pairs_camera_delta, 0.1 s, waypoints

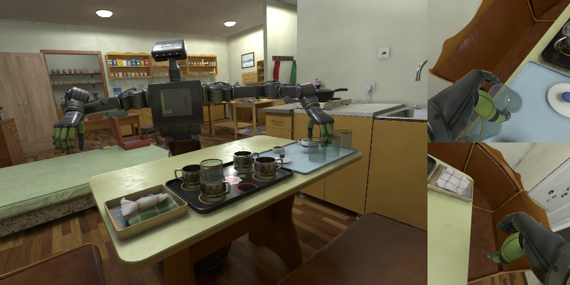R -493 21 806, 8 99 9, 12 8 -99, 60, tips 15 10 125, 21 84 125, 4 85 126, -12 84 122, -28 87 109. L 420 -5 908, 7 97 24, -26 -21 94, 67, tips 15 -4 125, 24 -86 126, 7 -87 126, -10 -40 66, -21 -39 59. Base. Camera 328, -7 -97 -23

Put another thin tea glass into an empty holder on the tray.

R: position x=-1 y=+0 z=+0 rotation rx=+0.2 ry=-0.1 rz=-0.1 grip=+1 thumb thumb_x=+0 thumb_y=+0 thumb_z=+0 index index_x=+0 index_y=+0 index_z=+0 middle middle_x=+0 middle_y=+0 middle_z=+0 ring ring_x=+0 ring_y=+0 ring_z=+0 little little_x=+0 little_y=+0 little_z=+0 | L: position x=+0 y=+0 z=+0 grip=-7 thumb thumb_x=+0 thumb_y=-3 thumb_z=+0 index index_x=+0 index_y=+5 index_z=+0 middle middle_x=+0 middle_y=+5 middle_z=+0 ring ring_x=+0 ring_y=+0 ring_z=-1 little little_x=+0 little_y=+0 little_z=-1 | base forward=+0 left=+0 turn_left=+0.0
